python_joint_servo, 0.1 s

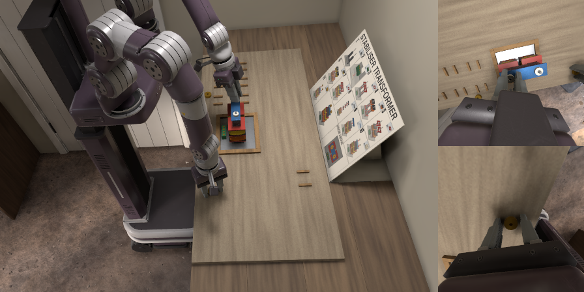R joints 34 25 54 95 -3 7 -144, 301 -356 29, -1 0 -100, -92 -39 1, 40. L joints -43 17 38 91 -13 22 31, 389 -90 170, 22 -9 -97, -38 -92 0, 17. Torso joints 814. Base. Camera 411 -958 1007, -7 62 -78, 100 1 -9
right.servo_j([0.601, 0.428, 0.946, 1.656, -0.051, 0.116, -2.518])
right.gripper.move(0.040)
left.servo_j([-0.744, 0.300, 0.661, 1.581, -0.218, 0.377, 0.548])
left.gripper.move(0.017)
torso.move(0.814)
base.move(0.000, 0.000, 0.000)

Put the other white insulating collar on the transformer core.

left.servo_j([-0.744, 0.311, 0.668, 1.576, -0.226, 0.362, 0.556])
left.gripper.move(0.000)
